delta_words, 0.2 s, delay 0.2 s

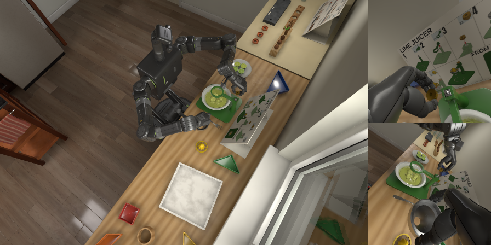R 9 1125 480, 0 100 0, 71 0 70, 85, tips 16 -4 125, 23 97 126, 6 97 126, -10 43 56, -22 42 51. L 252 1175 706, 1 100 1, -94 1 33, 20, tips 15 -28 124, 24 -63 125, 6 -63 125, -10 -42 56, -22 -41 51. Base. Camera 1387, -7 92 40, 100 8 0

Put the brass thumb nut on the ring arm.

R right 1 close 15t500519502i499489502m500492500r500499500l500500500 L left 4 up 1 near 3 cw 1 close 14t501487497i499507498m500506497r500500500l500500500 B500500500
